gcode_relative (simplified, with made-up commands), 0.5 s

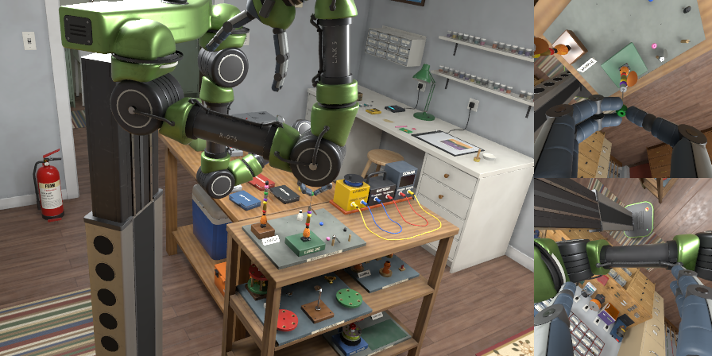R 307 -206 1678, -37 -2 -93, 93 0 -37, 126, tips 0 -75 145, 12 74 147, -12 74 147. L 384 426 1099, 0 -16 -99, 100 10 -2, 4, tips 0 12 129, 12 -9 130, -12 -8 131. Base. Camera 586 -1089 1884, -22 87 -44, 96 28 8

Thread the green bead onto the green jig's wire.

T2 G91 G1 X-0.4 Y-0.3 Z-40.4 A0.0 B0.0 C0.0 S0.0
